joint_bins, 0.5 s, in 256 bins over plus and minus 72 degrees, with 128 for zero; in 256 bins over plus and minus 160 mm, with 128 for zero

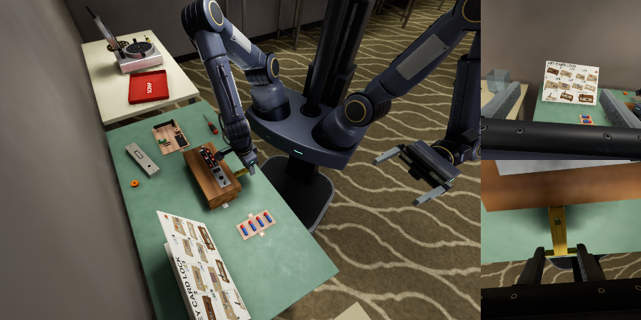R joints -9 46 11 118 -33 37 -106, 330 -65 63, -19 8 -98, -40 -92 0, 43. L joints 70 2 -3 132 75 87 31, 326 354 325, 88 -46 -7, -46 -89 6, 110. Torso joints 436. Base. Camera 805 262 783, -51 -40 -76, -60 80 -1

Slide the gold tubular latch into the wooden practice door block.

131 128 129 125 128 131 125 78 128 128 128 128 128 128 128 255 128 128 128 128
